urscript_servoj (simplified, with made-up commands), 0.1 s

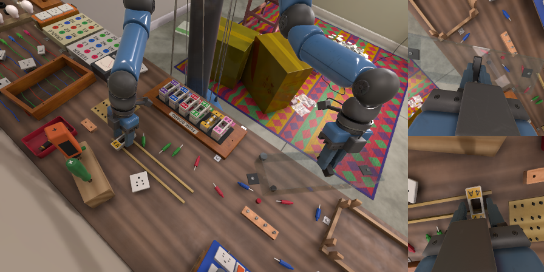R joints -8 33 52 -9 -74 40, 666 -164 882, 22 -13 -97, -49 -87 0, 48. L joints 22 45 60 2 -86 -5, 710 457 1054, 32 9 -94, 27 -96 0, 18. Torso joints 782. Base. Camera 1002 107 1529, -53 1 -85, -16 98 11
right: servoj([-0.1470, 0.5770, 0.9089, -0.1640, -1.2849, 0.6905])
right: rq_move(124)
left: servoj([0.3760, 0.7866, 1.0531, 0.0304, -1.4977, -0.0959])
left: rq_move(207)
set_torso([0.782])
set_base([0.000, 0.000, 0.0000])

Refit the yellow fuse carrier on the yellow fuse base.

right: servoj([-0.1468, 0.5749, 0.8966, -0.1647, -1.2680, 0.6924])
left: servoj([0.3761, 0.7833, 1.0630, 0.0306, -1.5027, -0.0959])
left: rq_move(255)
set_base([0.000, 0.000, -0.0001])
